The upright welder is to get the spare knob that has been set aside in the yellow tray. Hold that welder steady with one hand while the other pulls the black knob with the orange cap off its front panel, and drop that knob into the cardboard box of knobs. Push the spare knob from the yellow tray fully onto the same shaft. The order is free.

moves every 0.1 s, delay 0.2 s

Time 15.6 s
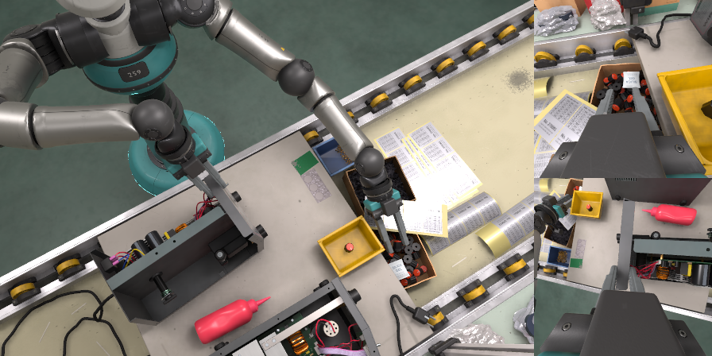C570 R472718323536591479421518441021e382662332 L581772304537556426411500455034e515730399

L498473501508499505500
L493466500511498506504
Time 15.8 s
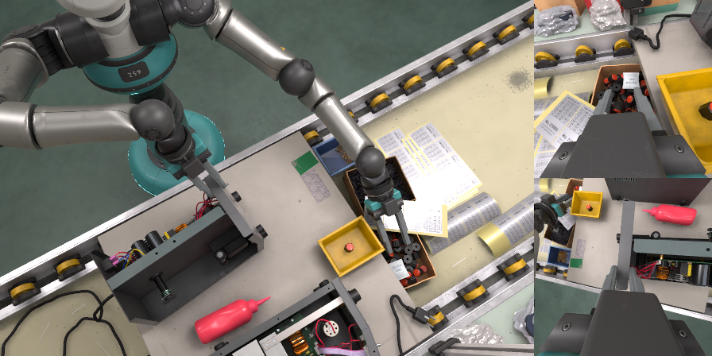C570 R472718323536591479421518441021e382662332 L581771304537557427411500455040e516729399

L485466500514498507500
L475471499515498508500
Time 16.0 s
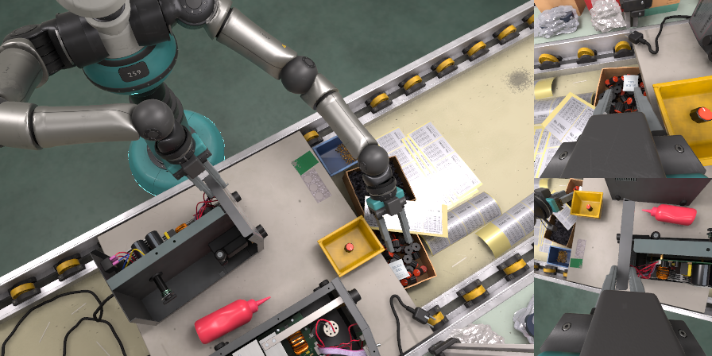C570 R472718323536591479421518441021e382662332 L580765304535563431411500454040e517725398

L464482498515498508500
L456494497515498508500
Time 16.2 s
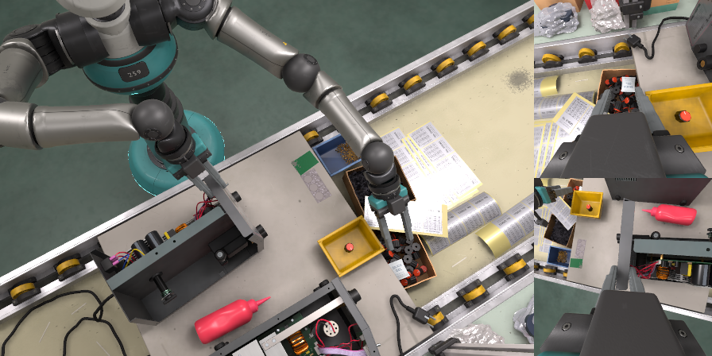C570 R472718323536591479421518441021e382662332 L578759304534569436412500453044e518720395

L454503497515498508500e491490482
L458509497514498507500
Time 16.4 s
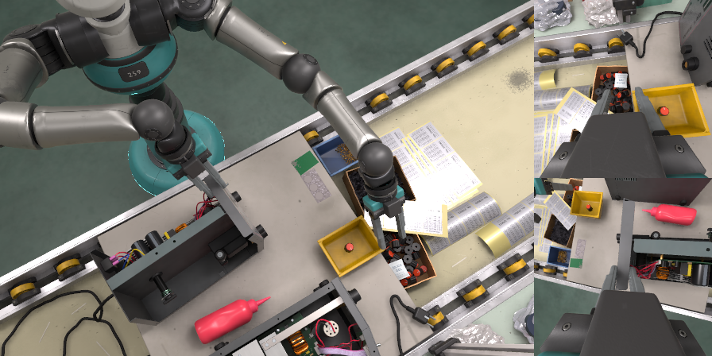C570 R472718323536591479421518441021e383662332 L570753303529579447412499452044e517716392

L466513498512498507500
L476513499510499506500
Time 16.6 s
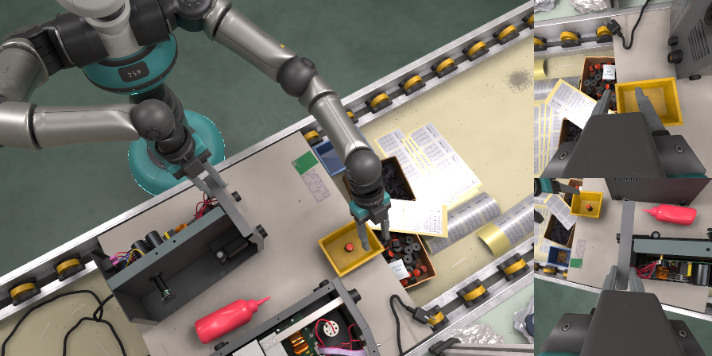C570 R472718323536591479421518441021e383662332 L560754302525586456413500450044e515714388

L485510500507500504500
L492507500504500502500
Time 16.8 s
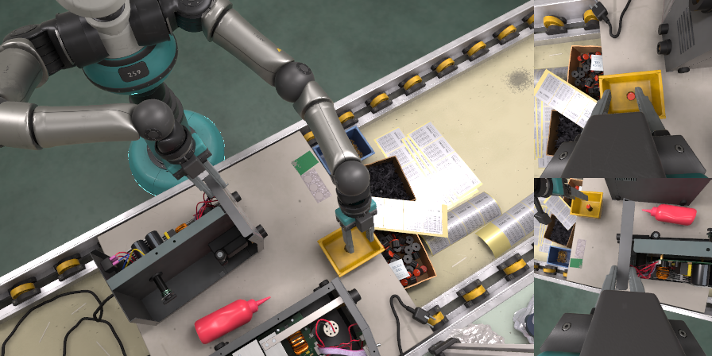C570 R472718323536591479421518441021e383662333 L552756302521591465414500449044e512713384

hold
hold
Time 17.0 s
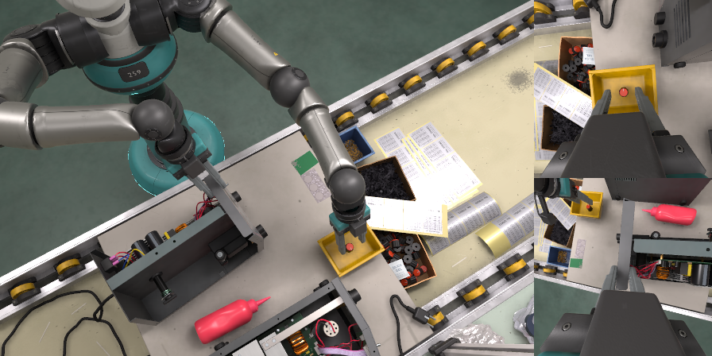C570 R472718323536591479421518441021e383662333 L549758302518593469414500449044e510712381

hold
hold
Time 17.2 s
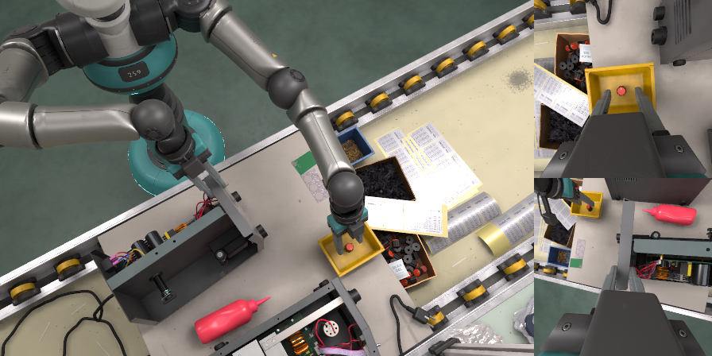C570 R472718323536591479421518441021e383662332 L547759302517594471414500449044e509712380

hold
L501503499500499500496
L502506499500499500490
L502510499499499500500
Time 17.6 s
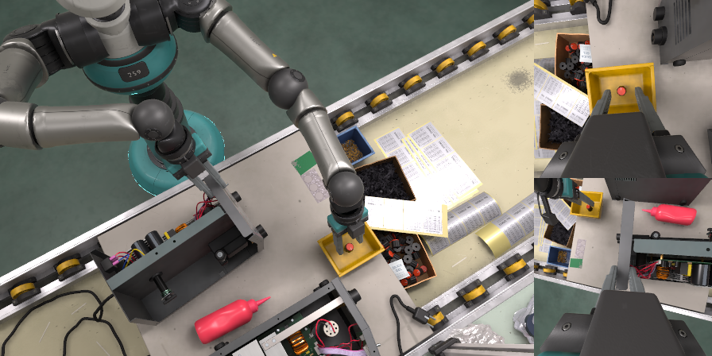C570 R472718323536591479421518441021e383662332 L548759302517594471414500449044e509712380

L502514499
L502515500500499500500
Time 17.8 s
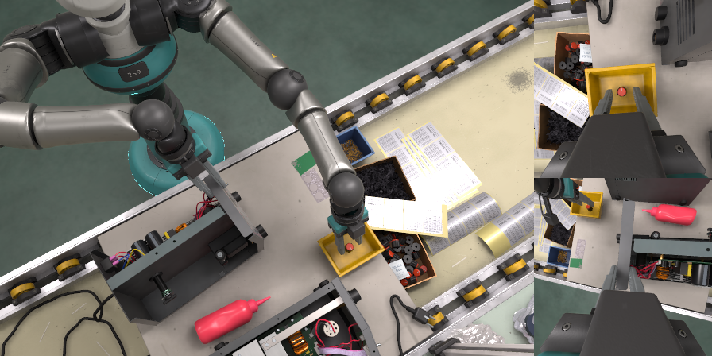C570 R472718323536591479421518441021e383662332 L548760301518594471415500448034e509712379

L500513499
L500509500
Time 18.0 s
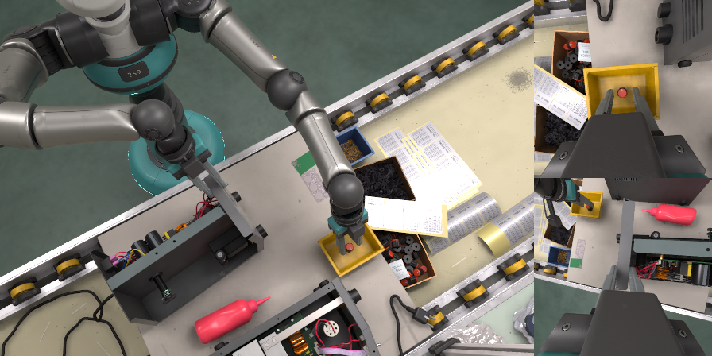C570 R472718323536591479421518441021e382662332 L549763301518594471415500447034e509713379

L501505500
L501502500
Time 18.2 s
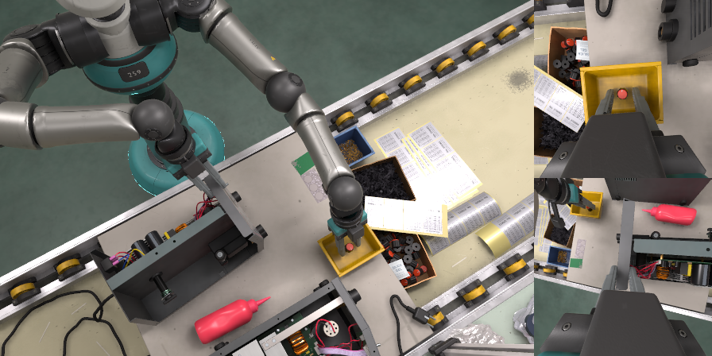C570 R472718323536591479421518441021e383662332 L549766301518594471415500447034e508714379

hold
hold
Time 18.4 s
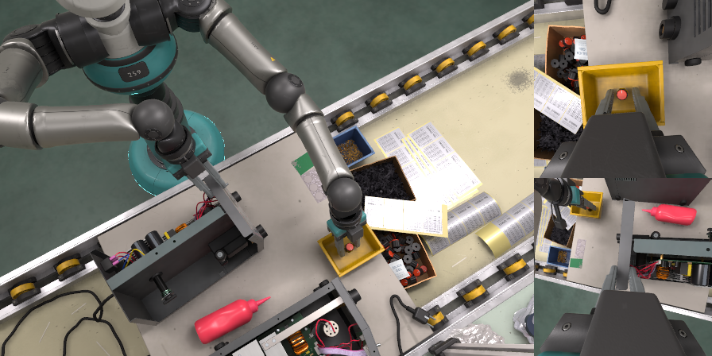C570 R472718323536591479421518441021e383662332 L549767301518594471415500447034e508715379

L500500500500500500466
hold
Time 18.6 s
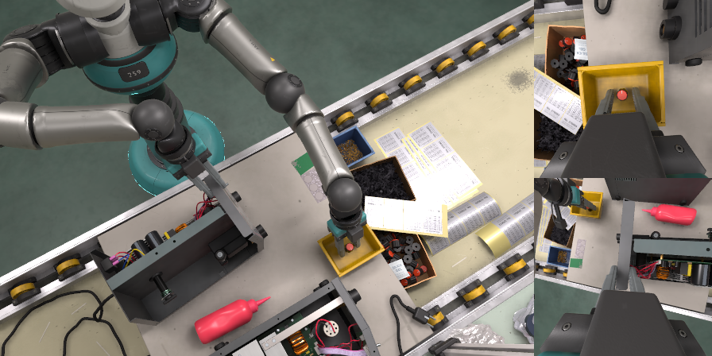C570 R472718323536591479421518441021e383662332 L549767301518594471415500447034e508715379

hold
hold
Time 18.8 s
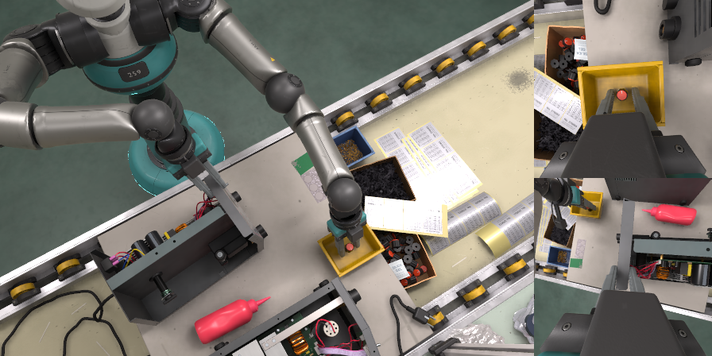C570 R472718323536591479421518441021e383662332 L549767301518594471415500447033e508715379

hold
hold
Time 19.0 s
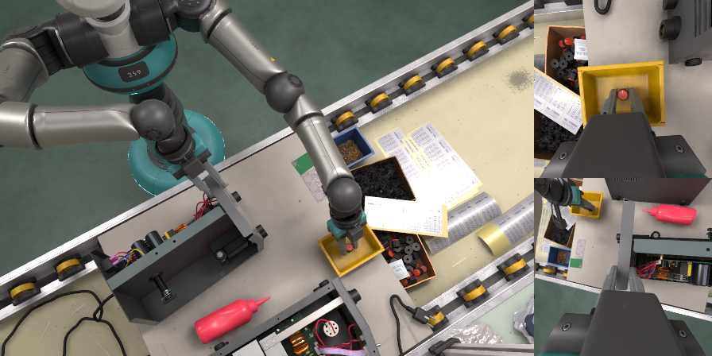C570 R472718323536591479421518441021e383662332 L549767301518594471415500447022e508715379

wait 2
L500497500498500501500
L500492499497501503500
L499484498494502506500
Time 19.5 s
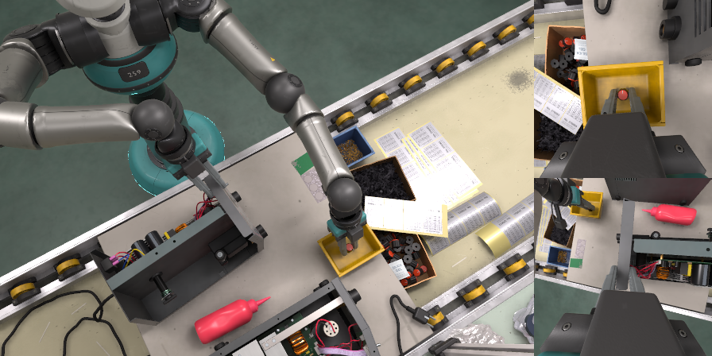C570 R472718323536591479421518441021e383662332 L549767301518594471415500447021e508715379

L496477497492502508500
L495473500490503510500
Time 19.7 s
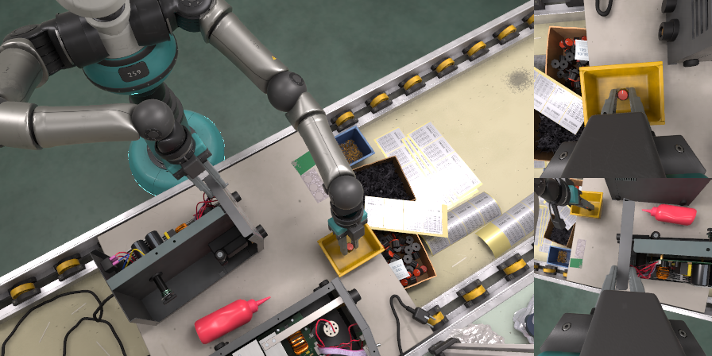C570 R472718323536591479421518441021e382662332 L549766301516594469415497447021e509715380

L491471501488504512500
L485474505488504513500
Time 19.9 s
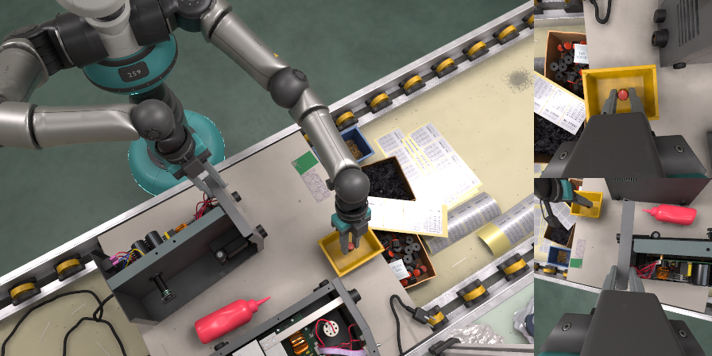C570 R472718323536591479421518441021e383662332 L548761301510592463415489449021e511714382

L478476509487504513500
L471481514487504512500e517517539
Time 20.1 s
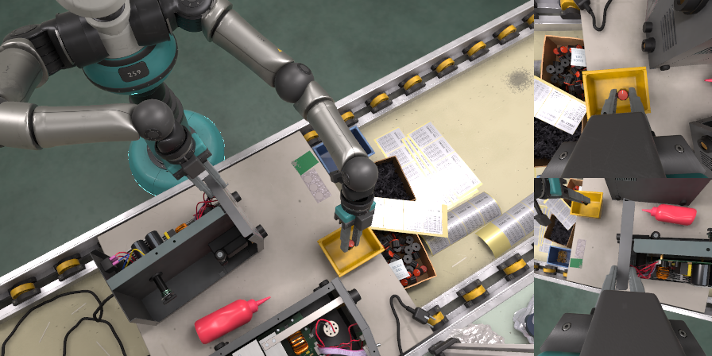C570 R472718323536591479421518441021e383662332 L547756301504590457414481452021e514714386

L467484518488504512500
L465485519488504513500
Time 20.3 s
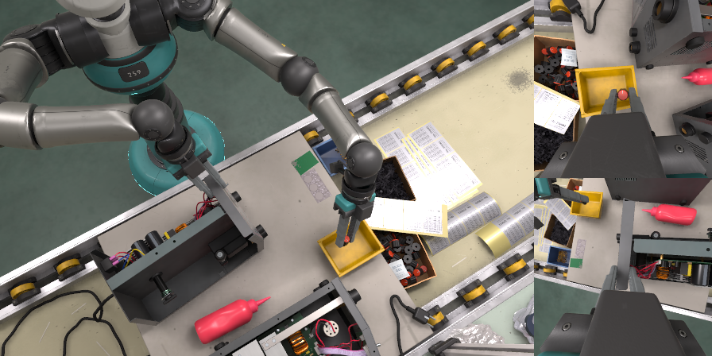C570 R472718323536591480421518441021e383662332 L542749303492584446416465458021e517717393

L464485519487504513500
L464485520487504513500
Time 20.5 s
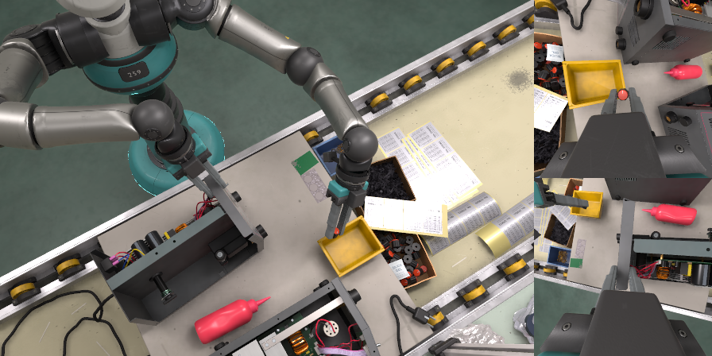C570 R472718323536591480421518441021e382662332 L535745307484578439418455464021e520721402

L464484520488504513500
L464483520488505513500
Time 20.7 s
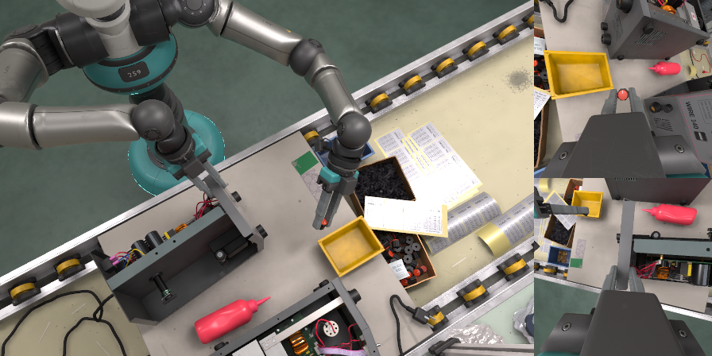C570 R472718323536591480421518441021e382662332 L527742311476570432422445471021e522725411

L465484521487505513500
L465484521487504513500
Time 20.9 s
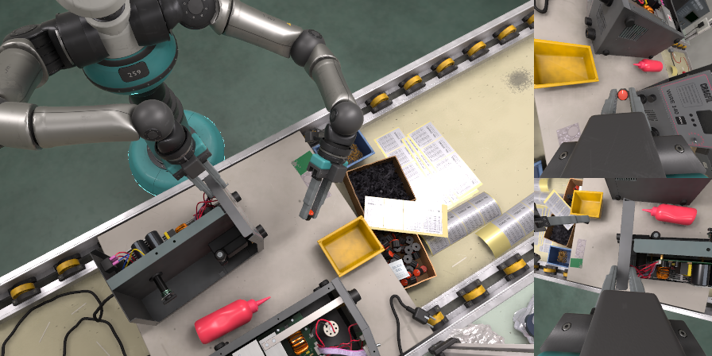C570 R472718323536591480421518441021e382662332 L519738315468560427426435479021e522727420

L465484520488504513500
L466486519488504512500
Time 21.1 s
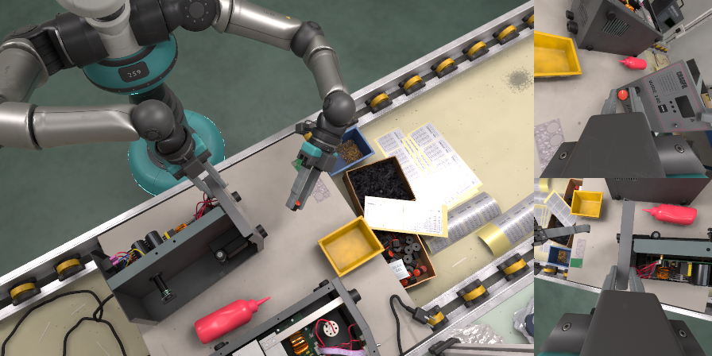C570 R472718323536591480421518441021e383662332 L511735320460550423432427488021e522729428

L467489519487504512500
L468493518488504512500
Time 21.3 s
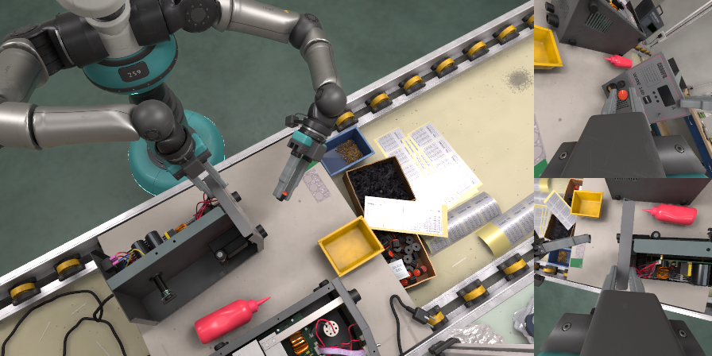C570 R472718323536591480421518441021e383662332 L503731324454538420439421497021e520731435

L469496515489504512500
L473498510491503509500
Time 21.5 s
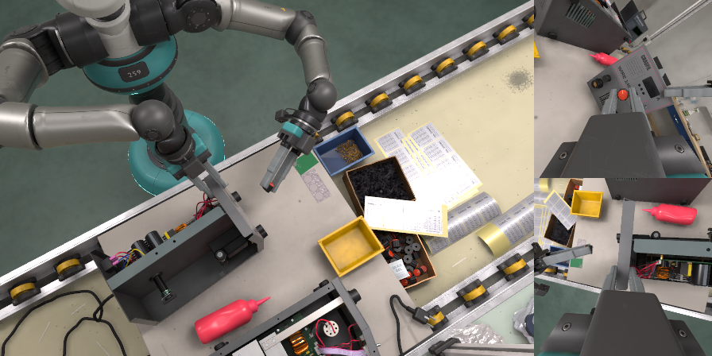C570 R472718323536591480421518441021e383662332 L498729327450530419444417504021e517736440

L477500505493503507500
L482501500496502504500
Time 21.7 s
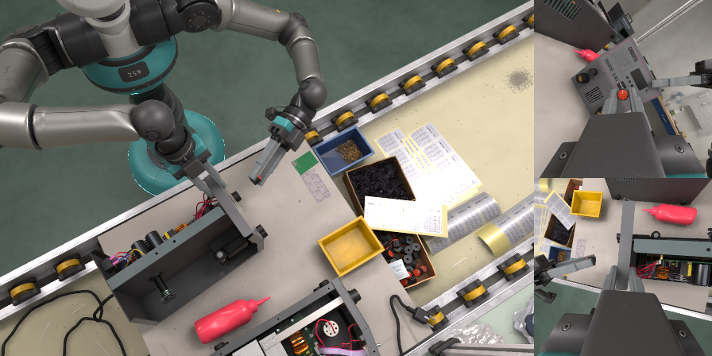C570 R472718323536591480421518441021e383662332 L489727332444515418454412515021e512743443

L487502496498501502500
L492502496
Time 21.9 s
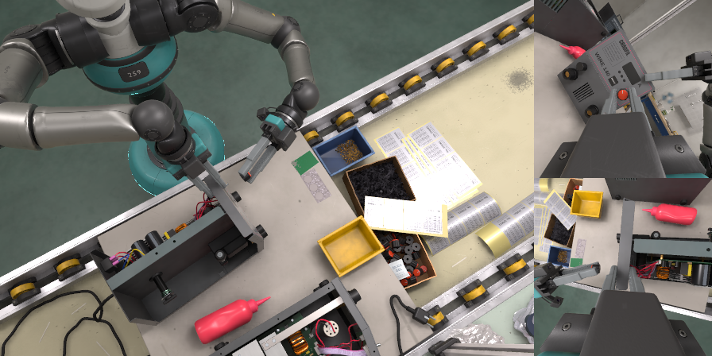C570 R472718323536591480421518441021e383662332 L485727333443509418458411520021e508747444

L495502497
hold
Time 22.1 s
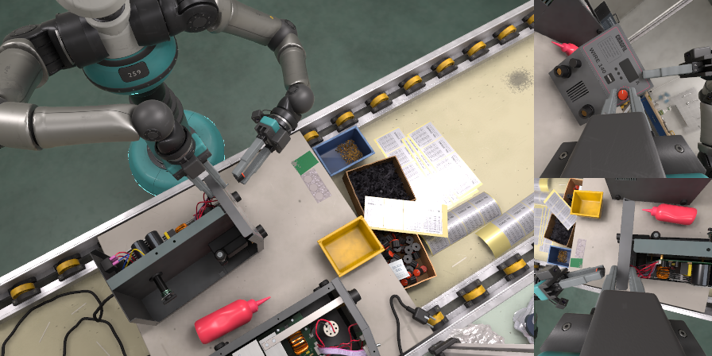C570 R472718323536591480421518441021e383662332 L481728332442505419461411523021e506749443

hold
hold
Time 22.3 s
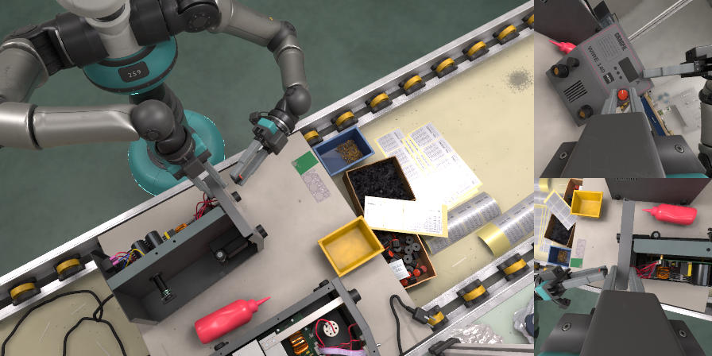C570 R472718323536591480421518441021e383662332 L480728331442504419461411523021e506749443

hold
hold
hold
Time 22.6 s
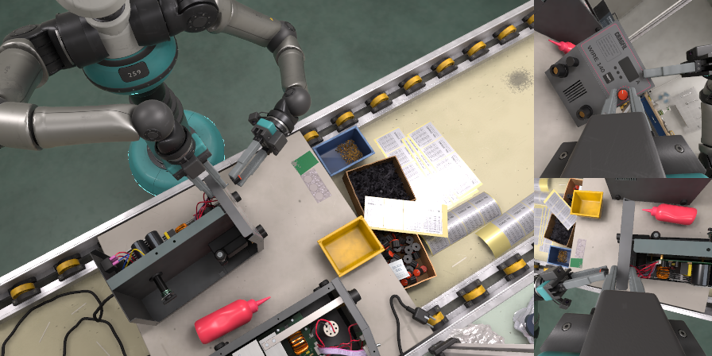C570 R472718323536591480421518441021e383662332 L480728331442504419461411523021e506749443

L498499499
L496499498500501500500
L495499497
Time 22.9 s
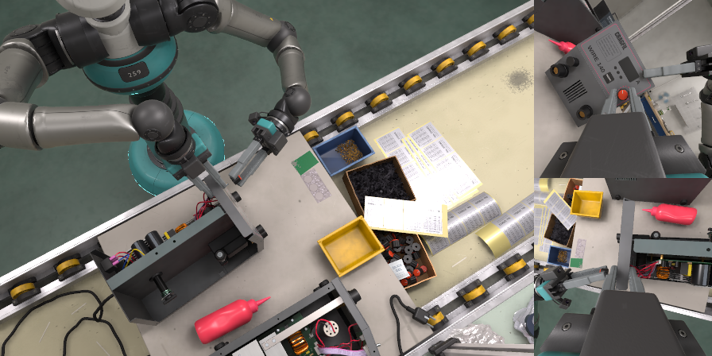C570 R472718323536591480421518441021e383662332 L480728331442505419461411523021e506749443

L495500496
L495501497
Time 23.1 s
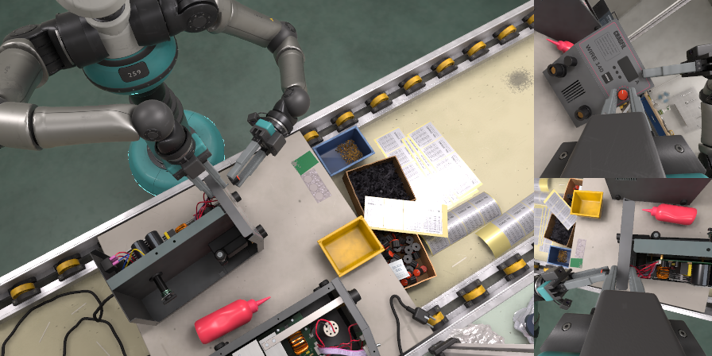C570 R472718323536591480421518441021e383662332 L479728331441505419461411523021e506749442

L497501498
L497501499
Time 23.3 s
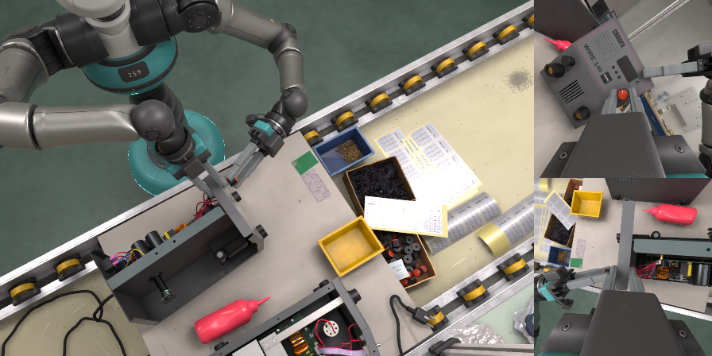C570 R472718323536591480421518441021e383662332 L477728330441505420461411523021e507749441

hold
L498501499
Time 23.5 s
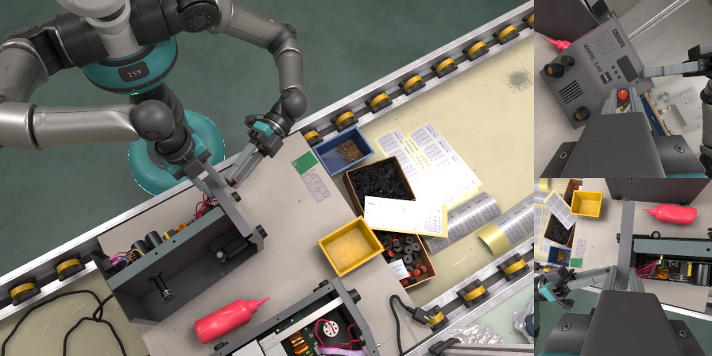C570 R472718323536591480421518441021e382662332 L477728330441504419461411524021e506749441

L498501499
hold
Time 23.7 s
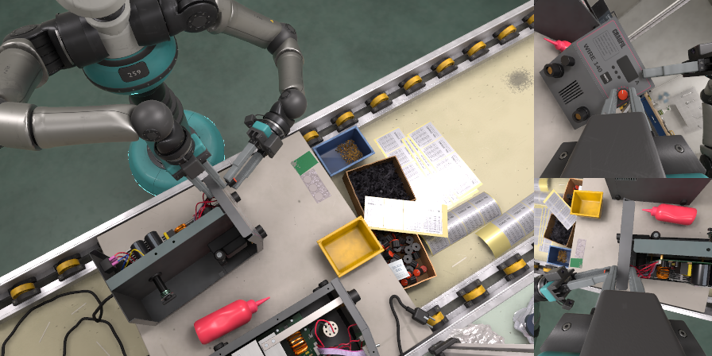C570 R472718323536591480421518441021e382662332 L477728330441504419461411523021e506749441

hold
L499501500
L499502501
L499502502
hold
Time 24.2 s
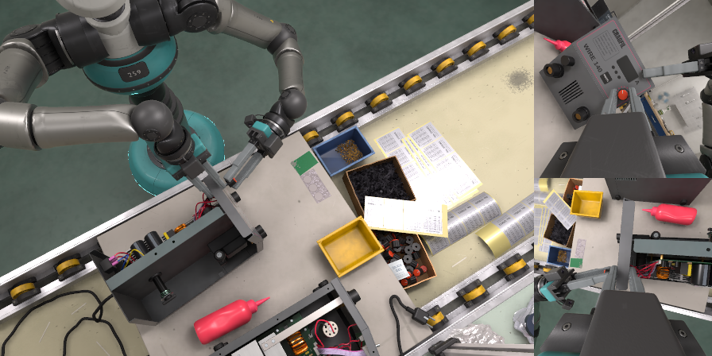C570 R472718323536591480421518441021e382662332 L477728330441504419461411524021e506749441

L498502502
hold
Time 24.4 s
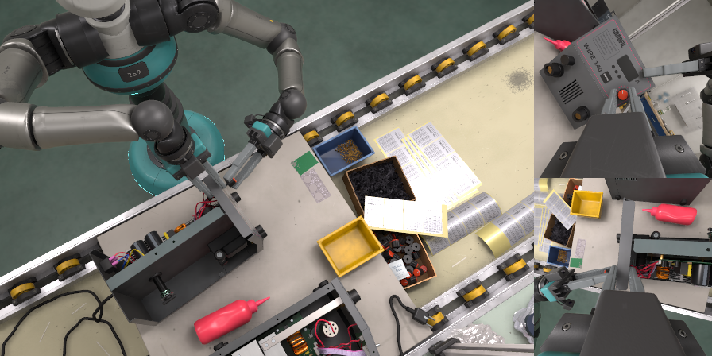C570 R472718323536591480421518441021e382662332 L477728330441504419461411524021e506750442

L498501500
hold
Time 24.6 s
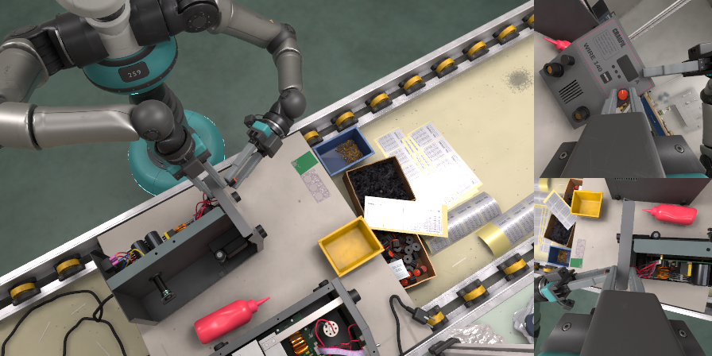C570 R472718323536591480421518441021e382662332 L477728330441504419461411524021e506750442

hold
L499500500
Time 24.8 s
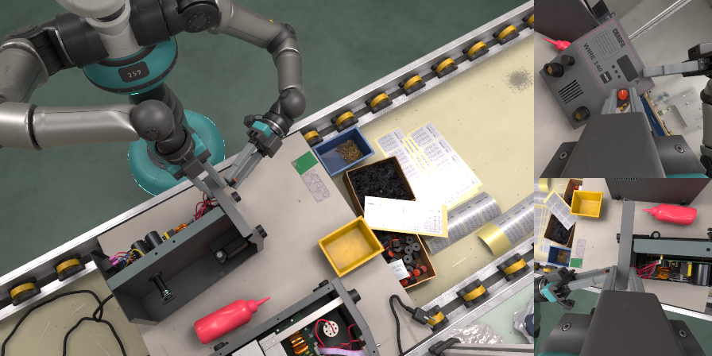C570 R472718323536591480421518441021e382662332 L477728330442504419461411524021e506750442

hold
hold
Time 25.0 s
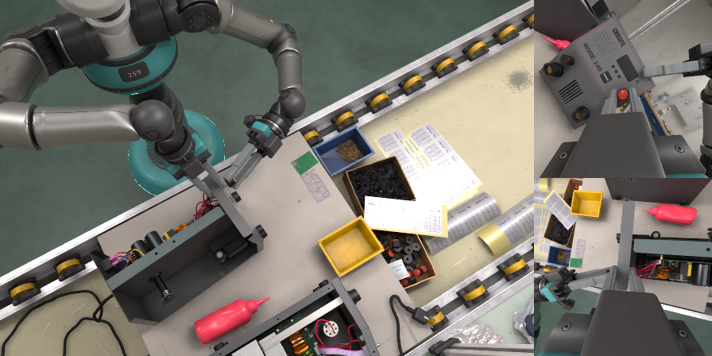C570 R472718323536591480421518441021e382662332 L477728330441504419461411524021e506750441

R501500500 L497501498
R502500501 L494501496
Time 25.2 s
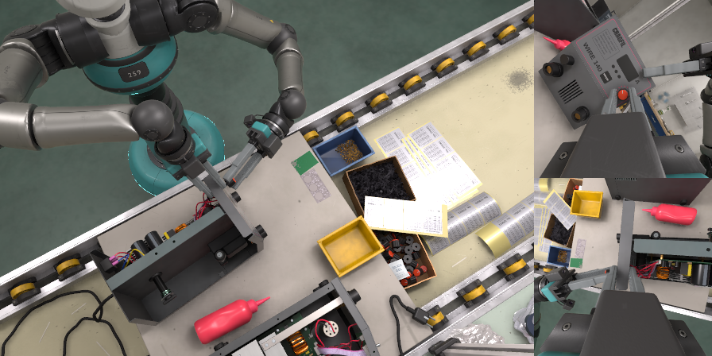C570 R472718323536591480421518441021e382662332 L477728330441504419461411523021e506750441

R504500502 L493502496
R505500503 L493502496
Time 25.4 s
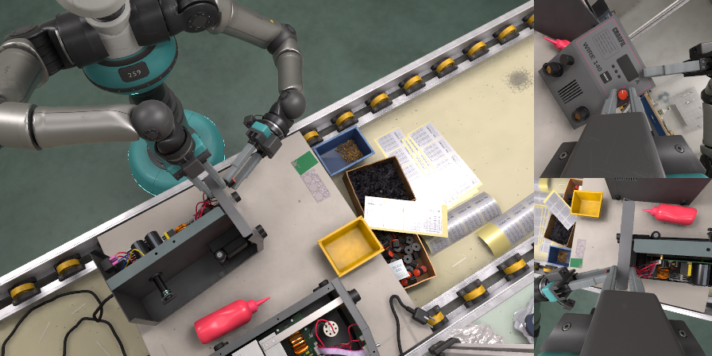C570 R472718323536591480421518441021e382662332 L476728330441505419461411523021e506750441

R507500504 L492502496
R509500506 L491502495
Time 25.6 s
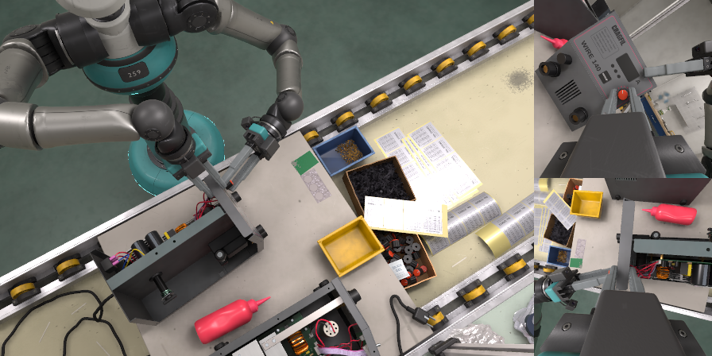C570 R472718323536591480421518441021e383662332 L475729329441505419461411523021e506750440

R512500508 L491502495
R514500509 L491503495
